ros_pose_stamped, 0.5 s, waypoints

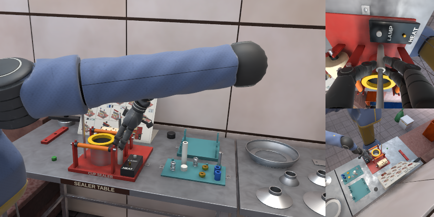R 601 -296 118, -1 42 -91, -100 0 1, 11, tips 0 -18 176, 15 17 178, -15 15 178. Base. Camera -452 -700 659, 93 20 -32, 22 -97 4
pose: {position: {x: 0.6006, y: -0.2964, z: 0.1180}, orientation: {x: -0.690, y: 0.690, z: 0.158, w: 0.148}}
gripper: {position: 0.0112}
thumb: {thumb_x: 0.0000, thumb_y: -0.0178, thumb_z: 0.1760}
index: {index_x: 0.0152, index_y: 0.0167, index_z: 0.1777}
middle: {middle_x: -0.0152, middle_y: 0.0151, middle_z: 0.1778}
base: {forward: 0.0000, left: 0.0000, turn_left: 0.000}

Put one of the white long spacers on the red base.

pose: {position: {x: 0.6035, y: -0.3022, z: 0.1508}, orientation: {x: -0.690, y: 0.691, z: 0.158, w: 0.148}}
gripper: {position: 0.0276}
thumb: {thumb_x: 0.0000, thumb_y: -0.0275, thumb_z: 0.1764}
index: {index_x: 0.0152, index_y: 0.0270, index_z: 0.1779}
middle: {middle_x: -0.0152, middle_y: 0.0264, middle_z: 0.1782}
base: {forward: -0.0002, left: 0.0007, turn_left: -0.001}
